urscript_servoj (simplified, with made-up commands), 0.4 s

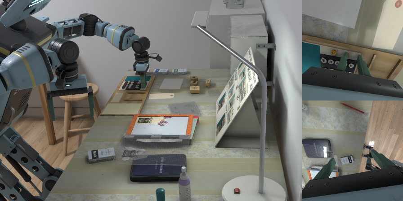R joints 140 66 -95 115 -76 101 -61, 438 -337 253, -2 -2 -100, -94 -35 2, 110. L joints 115 70 -102 90 88 -74 21, 492 480 31, -1 1 -100, 1 -100 -1, 29. Torso joints 376. Base. Camera 936 -1486 808, -19 90 -40, 98 17 -7
right: servoj([2.4472, 1.1487, -1.6497, 2.0003, -1.3290, 1.7667, -1.0605])
right: rq_move(0)
left: servoj([2.0010, 1.2240, -1.7884, 1.5780, 1.5391, -1.2917, 0.3695])
left: rq_move(189)
set_torso([0.376])
set_base([0.000, 0.000, 0.0000])

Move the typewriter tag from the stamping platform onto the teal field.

left: servoj([2.0046, 1.2287, -1.7850, 1.5842, 1.5409, -1.2969, 0.3700])
set_base([0.000, 0.000, 0.0002])
